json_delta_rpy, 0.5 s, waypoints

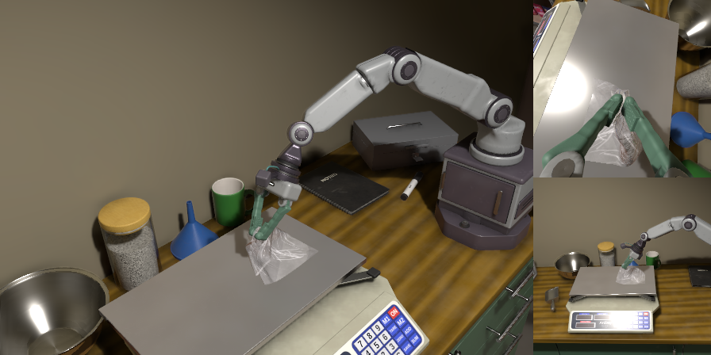R 616 -203 213, 57 0 -82, 0 -100 -1, 1. Camera 1148 411 844, -57 -63 -52, -72 69 -4

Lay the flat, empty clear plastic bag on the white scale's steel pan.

{"arm": {"position": {"x": 41.7, "y": 0.9, "z": -48.7}, "rotation": {"roll": 0.3, "pitch": -0.3, "yaw": 0.1}, "grip": 0.04}}
